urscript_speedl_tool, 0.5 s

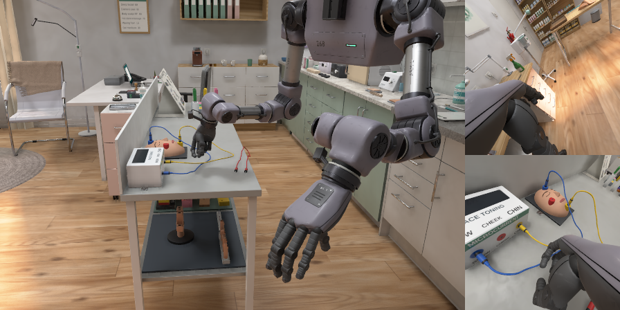R -129 484 1354, -7 91 -40, -34 35 87, 9, tips 16 29 109, 22 63 110, 5 44 75, -11 40 66, -27 38 60. L 122 375 555, 0 100 0, 84 0 55, 96, tips 15 12 123, 26 -105 124, 5 -106 125, -16 -106 122, -40 -102 103. Base. Camera 559, 0 33 94, 100 -1 0

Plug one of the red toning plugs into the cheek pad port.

speedl(in_tool([-0.201, 0.029, -0.034, -0.04, -0.22, -1.13]), a=5) # right
rq_move(231) # right
set_thumb([0.000, 0.000, 0.000]) # right
set_index([0.000, 0.000, 0.000]) # right
set_middle([0.000, 0.000, 0.000]) # right
set_ring([0.000, 0.000, 0.000]) # right
set_little([0.000, 0.000, 0.000]) # right
speedl(in_tool([0.000, 0.000, 0.000, 0.00, 0.00, 0.00]), a=5) # left
rq_move(0) # left
set_thumb([0.000, 0.000, 0.000]) # left
set_index([0.000, 0.000, 0.000]) # left
set_middle([0.000, 0.000, 0.000]) # left
set_ring([0.000, 0.000, 0.000]) # left
set_little([0.000, 0.000, 0.000]) # left
set_base([0.000, 0.000, 0.000])
